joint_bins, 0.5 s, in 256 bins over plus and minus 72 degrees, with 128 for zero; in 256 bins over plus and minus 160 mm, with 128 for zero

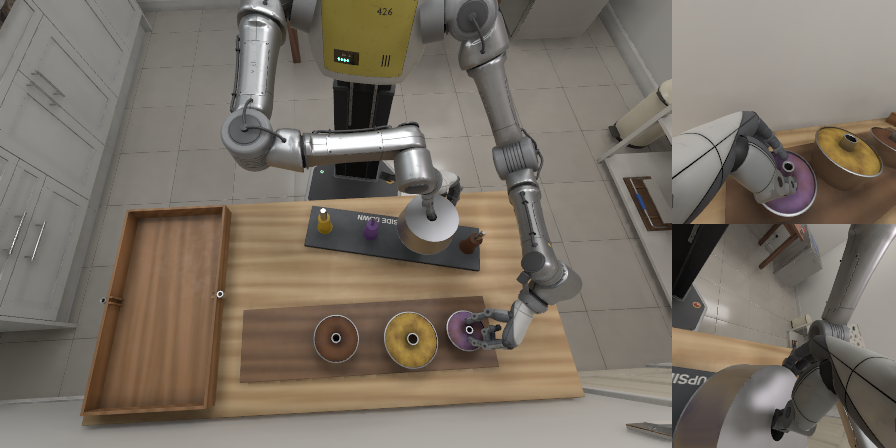R joints 82 14 -76 103 89 -52 -56, 457 252 183, 31 30 -90, -83 54 -10, 51, tips 13 17 134, 25 86 136, 6 83 135, -11 78 131. L joints 29 37 -3 75 71 -59 17, 749 371 87, 7 -70 -71, -100 -10 0, 16, tips 15 -28 134, 17 -73 136, 7 -47 80, -11 -44 71. Torso joints 812. Base. Camera 852 42 937, -38 -7 -92, -15 99 -1

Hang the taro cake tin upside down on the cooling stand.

126 127 126 126 127 129 127 89 127 128 128 128 128 128 128 128 128 128 128 128 128 128 128 127 128 128 128 38 128 128 128 128 128 128 128 128 128 128 128 128 128 128 128 128
